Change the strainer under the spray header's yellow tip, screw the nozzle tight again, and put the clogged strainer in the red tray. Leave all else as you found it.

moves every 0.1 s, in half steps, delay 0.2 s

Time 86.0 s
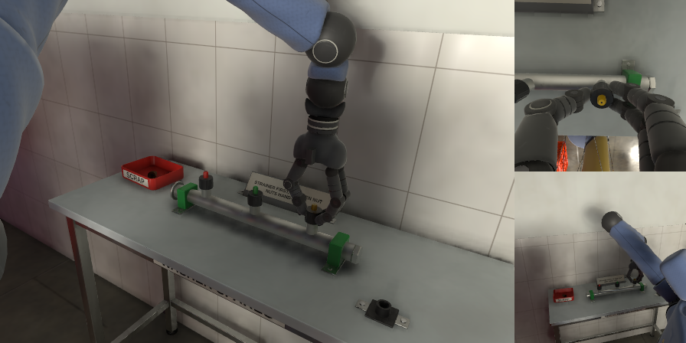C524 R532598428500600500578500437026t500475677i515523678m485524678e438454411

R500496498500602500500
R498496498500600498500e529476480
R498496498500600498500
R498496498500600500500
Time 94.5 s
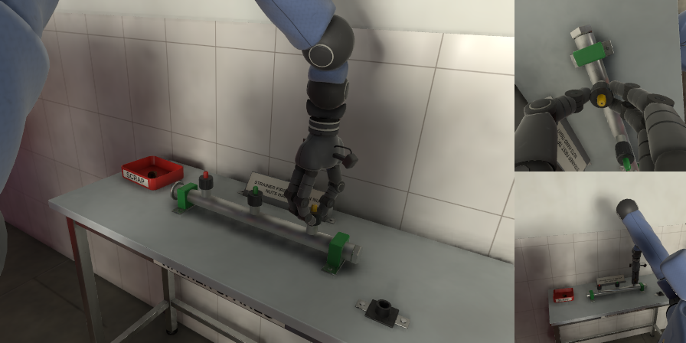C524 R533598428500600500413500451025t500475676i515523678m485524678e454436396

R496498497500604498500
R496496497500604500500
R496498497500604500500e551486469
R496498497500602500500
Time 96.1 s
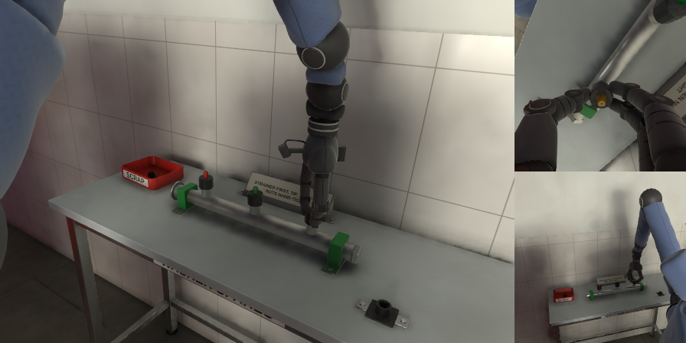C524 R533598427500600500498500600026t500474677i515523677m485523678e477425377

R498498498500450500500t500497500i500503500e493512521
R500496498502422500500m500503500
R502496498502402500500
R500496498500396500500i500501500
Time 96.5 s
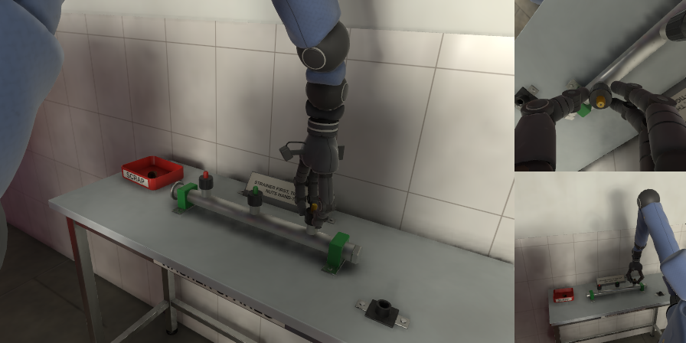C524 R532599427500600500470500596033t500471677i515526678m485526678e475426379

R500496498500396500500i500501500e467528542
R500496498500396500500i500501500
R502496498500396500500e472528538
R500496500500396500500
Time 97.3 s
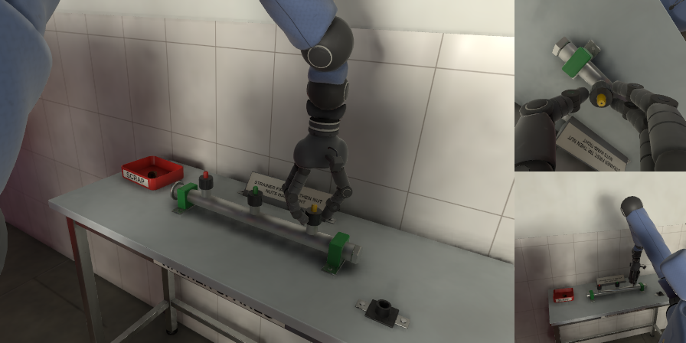C524 R533599428500600499404500474035t500470677i515528678m485528678e458434394

R498496500502398500500
R498496498500396500500e481534533
R496498499500396500500
R496498497500398500500
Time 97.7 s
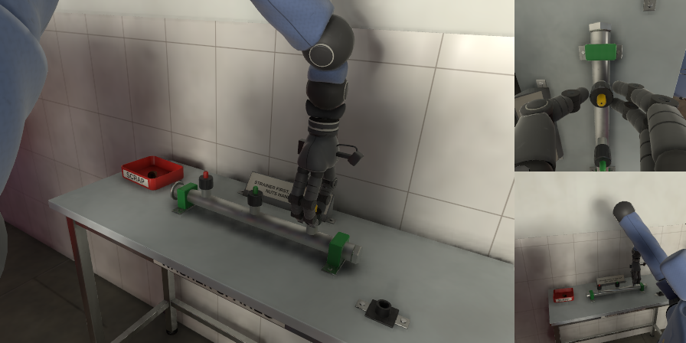C524 R533598428500600500449500414035t500470677i515528678m485528678e450440400

R496498497500400500500e483538530
R498496498500400500500
R499496496500400502500e490534525
R499496496500402502500
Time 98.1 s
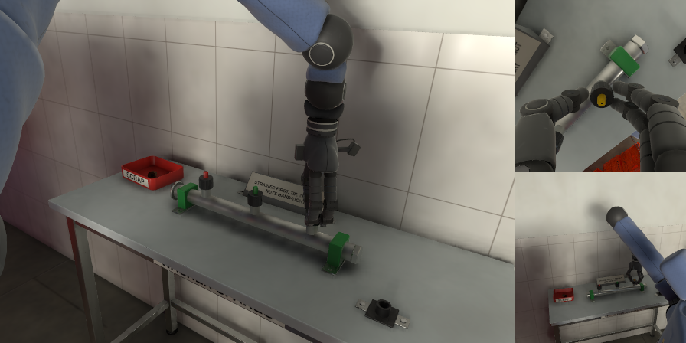C524 R532599428501600500522500402035t500470677i515528678m485528678e443447406

R498496498500402500500
R497498495500402500500e488538526
R497498495500402500500
R501496494500402500500e495534521
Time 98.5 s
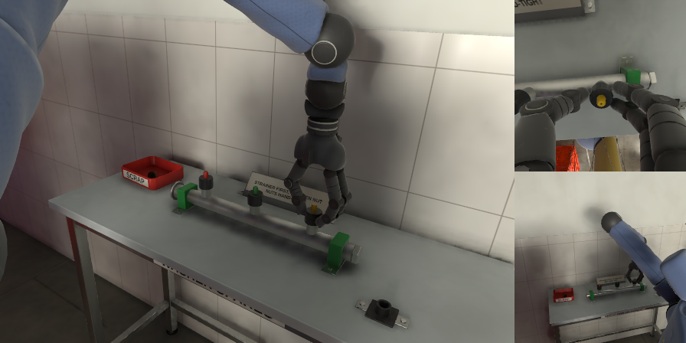C524 R532598428501600500582499442035t500470677i515529678m485528678e438454412

R499496496500400502500
R499496496500400502500
R499496496500400500500e495538521
R499498496500404500500
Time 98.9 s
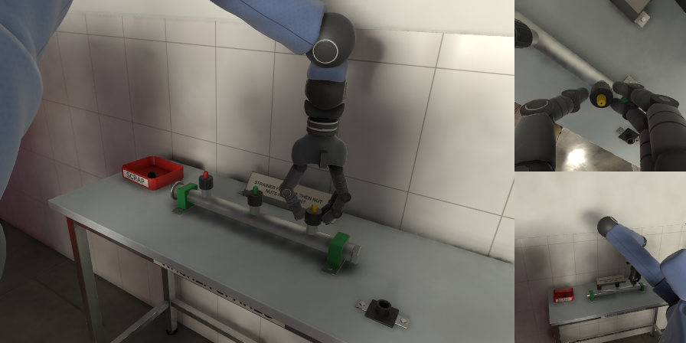C524 R532598428500600500599500512035t500470677i515529678m485528678e435461416

R501496496500430500500
hold
R500496498502494500500
R499498496
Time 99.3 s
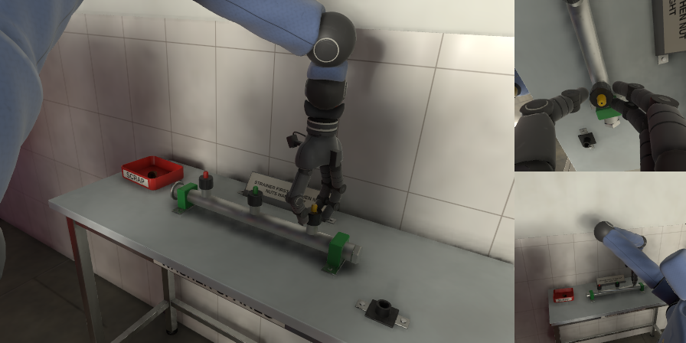C524 R532598427500600500576500565035t500470677i515529678m485528678e431467419

hold
hold
hold
R498496498500502500500t500505500i500496500m500495500
R498496498500504500500
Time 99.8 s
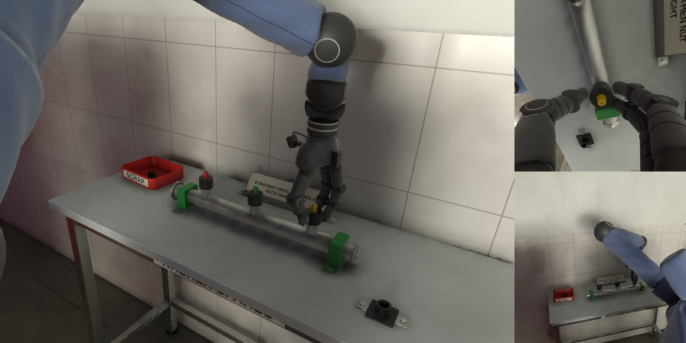C524 R532599427500600501576500565035t500470677i515529678m485528678e432467419

Rt500505500i500496500m500495500
R498496498500502500500t500501500i500496500m500498500
R500496498500508500500i500496501m500499500
R500498498500518500500t500506498i500497499m500495498
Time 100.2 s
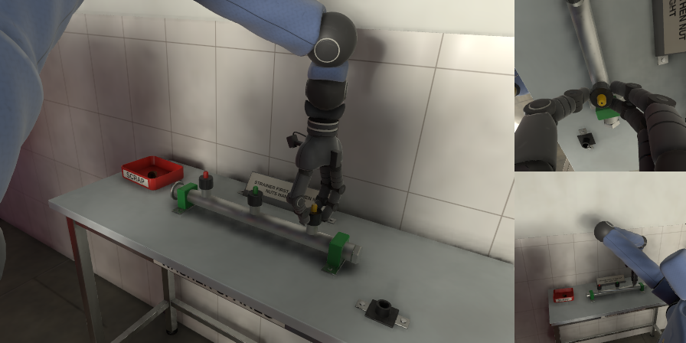C524 R532599427500600500577500564028t500474677i515525678m485524679e432467419

R498498498500548500500t500518493i500490496m500487495e517486493
R498496500500580500500t500523491i500486494m500483494
R498496500500596500500t500523490i500485494m500483494e522472485
R498496500500600500500t500525489i500483493m500481493
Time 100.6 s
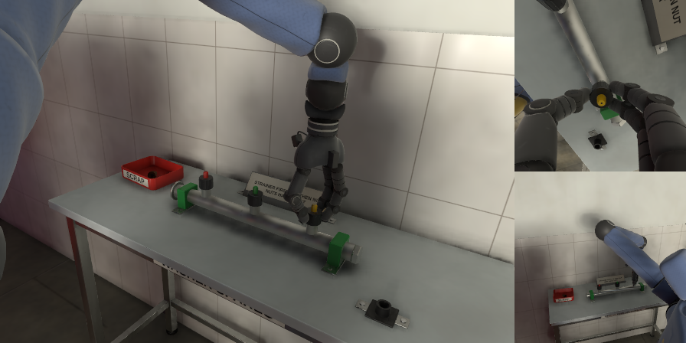C524 R532599427500600500591500542025t500475676i515523677m485523678e433466418

R498494500500602500500t500528488i500481493m500479492e525470484
R500494500500602500500t500529487i500480493m500478492
R500496500500602498500i500480492e527470480
R500494500500602498500
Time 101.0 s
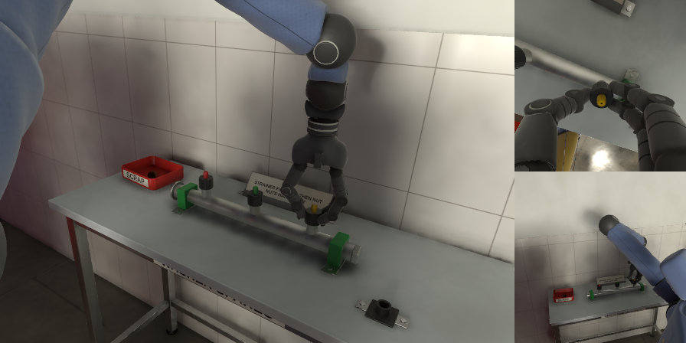C524 R532599428499600500595500470023t500476676i515522677m485522677e436458414

R500494500502602498500
R500496500502602500500e531472480
R500496498500602500500
R500494498500602500500e536472479
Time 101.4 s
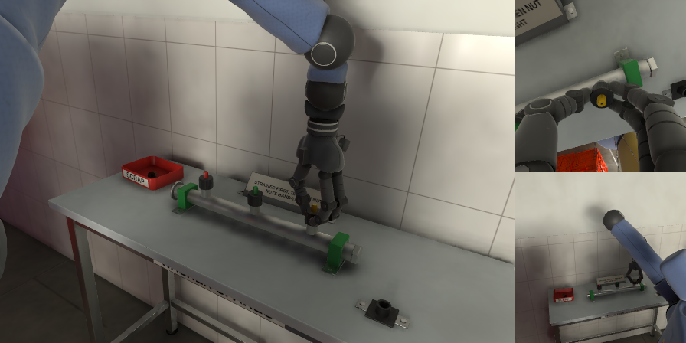C524 R532599428500600500549500413023t500476676i515522677m485522678e440451410

R500496498500602498500
R500496498500602498500e536474475
R498494498500602500500
R501496496502602500500
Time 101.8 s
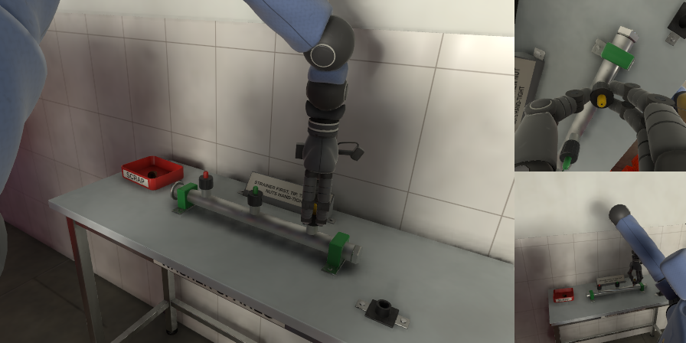C524 R533599428500600500475500403023t500477676i515523677m485522678e446444404

R499496496500602500500
R499494496500602498500e540478476
R499496496500602498500
R497496495500602500500
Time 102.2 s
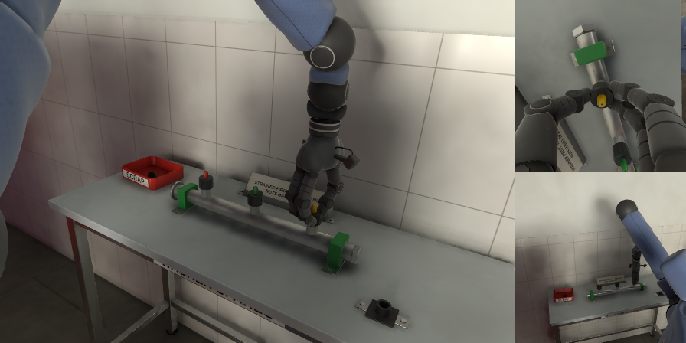C524 R533599428500600500415500447023t500477676i515523677m485522678e453438398

R496496497500602500500e545484472
R496496497500602500500
R496496497500602500500
R496496497500600500500e544486474
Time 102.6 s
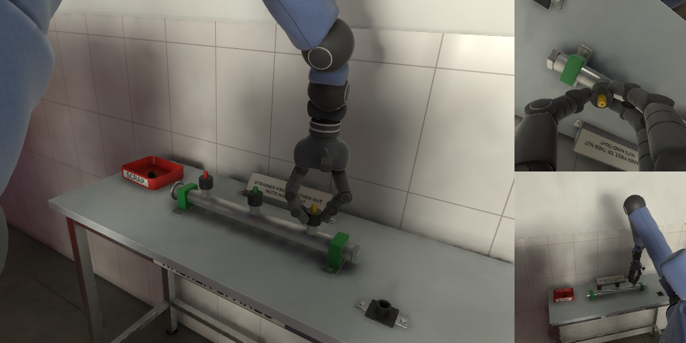C524 R533599427500600500402500519023t500476676i515522677m485522678e461432391

R496496497500584498500
R496496497500562500500
R496496499500536500500
hold
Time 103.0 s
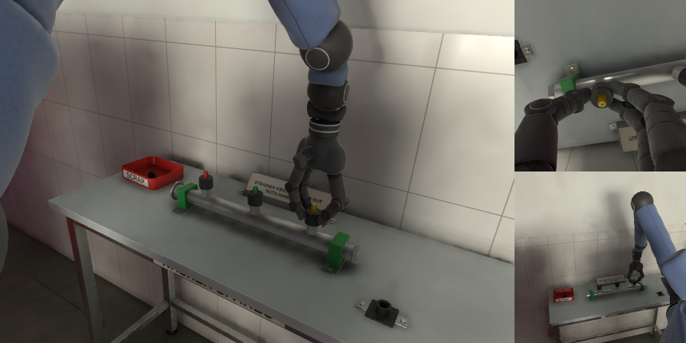C524 R533599427500600500435500576023t500476676i515522677m485522678e468428385

hold
R496496499500522500500e521502497
R496496499500542500500
R496496497500550500500
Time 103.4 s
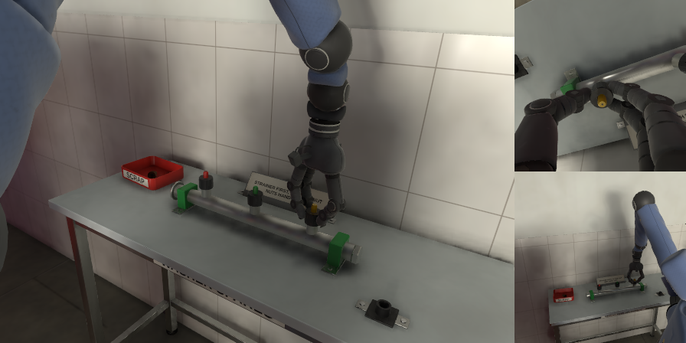C524 R533599427500600500443500582023t500476676i515522677m485522678e470428383

R496496499500548500500
R496496499500532500500
R496496499500514500500
hold
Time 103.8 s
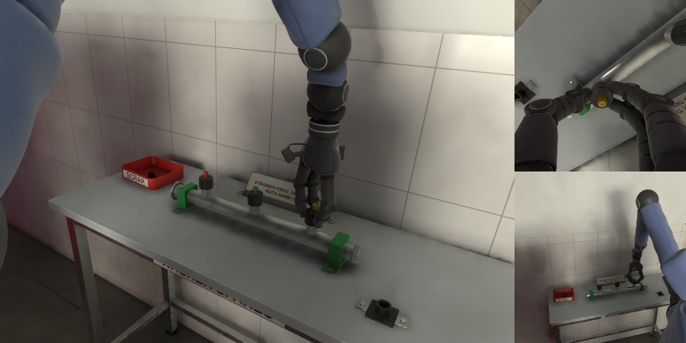C524 R533599427500600500474500597023t500476676i515522677m485523678e473426380

hold
R498496500500500500500t500515495i500490497m500488496
R498496500500498500500t500501500i500500501m500499500
Rt500499500i500501500m500501500
Rt500498500i500503500m500503500
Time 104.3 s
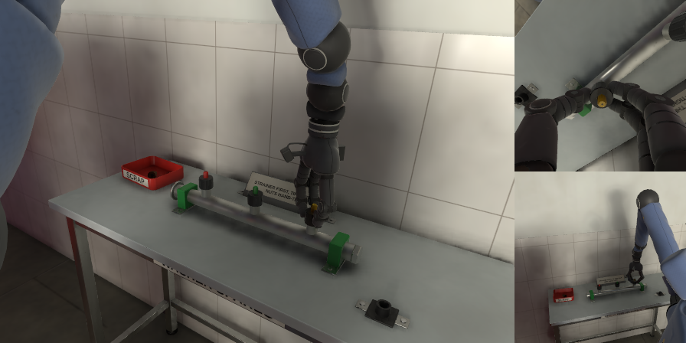C524 R533599427500600500476500597024t500476676i515522677m485523678e474426380

R498494498t500498499i500504499m500504500
R498488498t500493499i500509500m500508500
R498470498t500484499i500515500m500515500
R499450496500502500500t500487500i500513501
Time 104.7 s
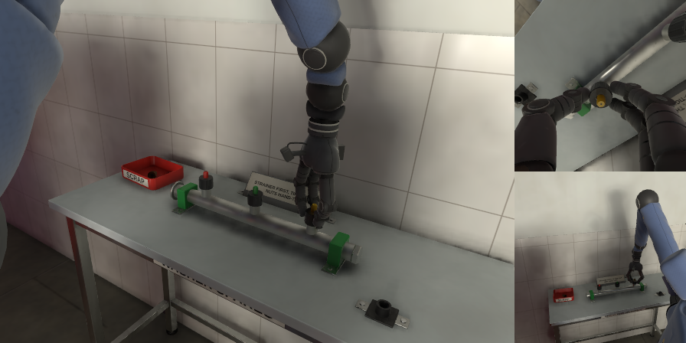C524 R533599427500600500475500597031t500472677i515525677m485526678e474426380

R497430493e466480485
R493422491502502500500t500499501e452478485
R488430484507502495500
R486442476514502490500i500501500e441472475
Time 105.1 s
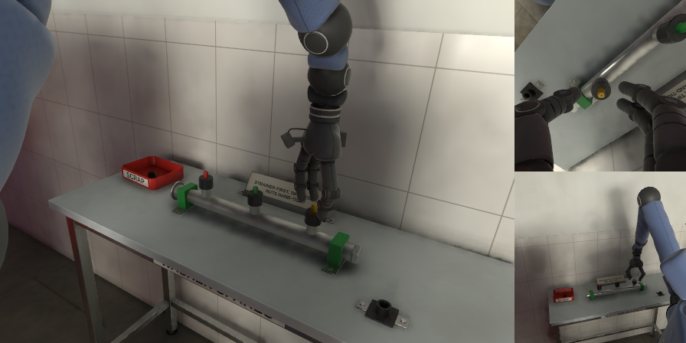C524 R533590427500600500476500597059t500458676i515539678m485540678e469421376

R481452467521500485500e422476482
R475458462525500484500e419476476
R476464460525500482500e420484480
R479470462523500483500e424494493
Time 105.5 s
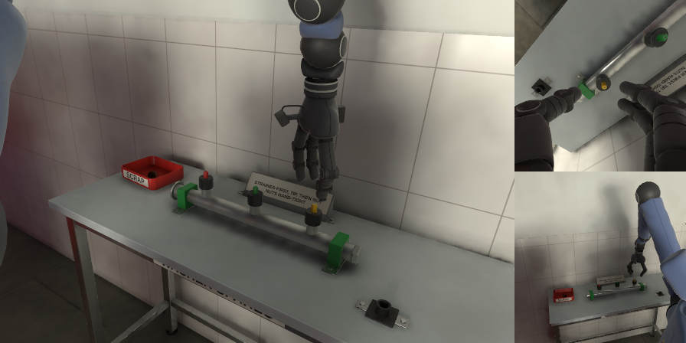C524 R530577423507599509477492597059t500458677i515540678m485541678e453414370

R486482476514500490500e453502505
hold
hold
hold
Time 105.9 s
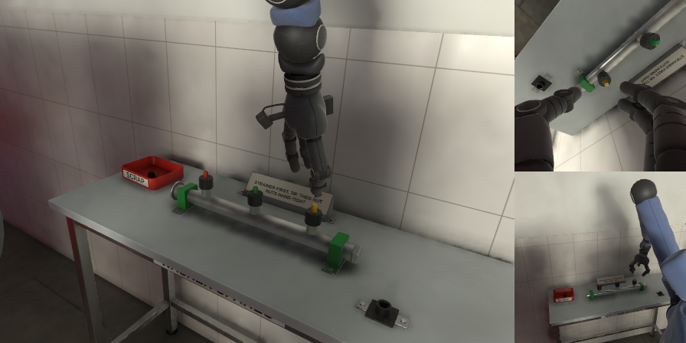C524 R526571416518595525476480595059t500458677i515540678m485541678e437411366

hold
hold
hold
hold
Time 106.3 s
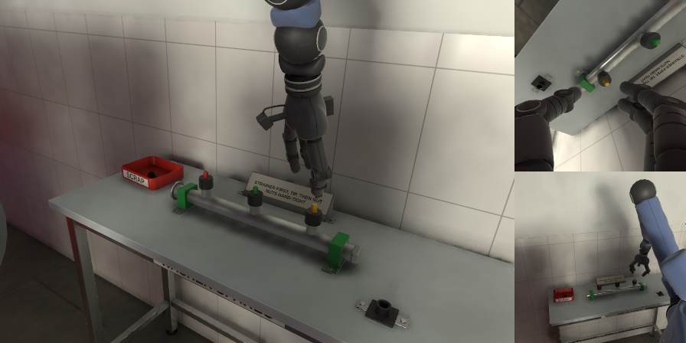C524 R526572416517595525476480595059t500458677i515540678m485541678e437411366

hold
hold
hold
hold
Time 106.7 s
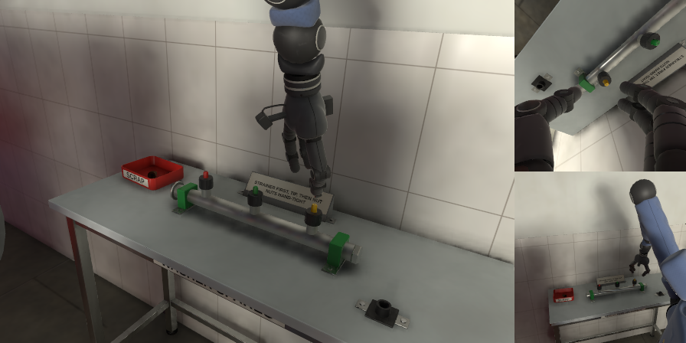C524 R526571416517595525476480595059t500458677i515540678m485541678e437411366

hold
hold
hold
hold
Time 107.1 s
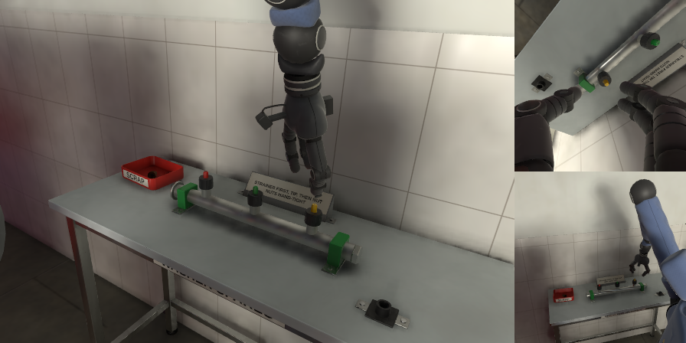C524 R526571416517595525476480595059t500458677i515540678m485541678e437411366

hold
hold
hold
hold
